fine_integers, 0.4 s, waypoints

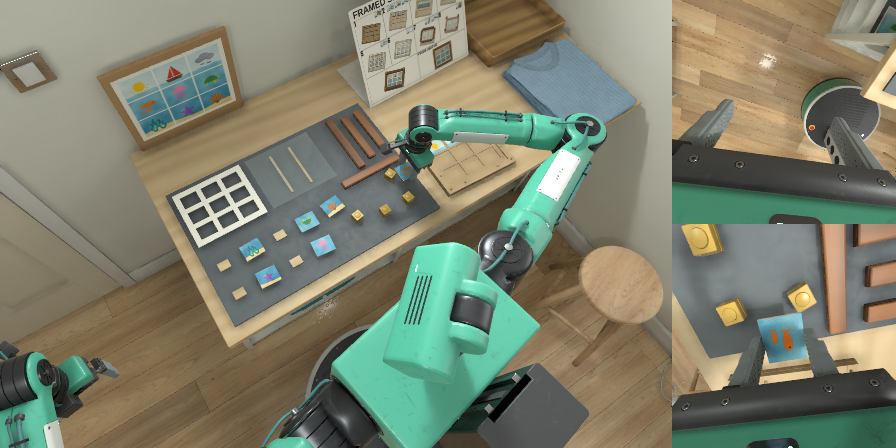R 431 -399 71, 1 0 -100, 98 -20 1, 46. L 423 522 266, 0 0 -100, 0 -100 0, 110. Base. Camera 75 247 1188, 29 -30 -91, -67 -74 3
43134,-39908,7066,24269,19766,118,4562,42288,52176,26637,31400,3,-26,11000,0,0,0

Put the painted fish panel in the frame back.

40901,-49420,6890,24356,19531,65,4362,42290,52151,26659,31407,2,-15,11000,2,-2,2
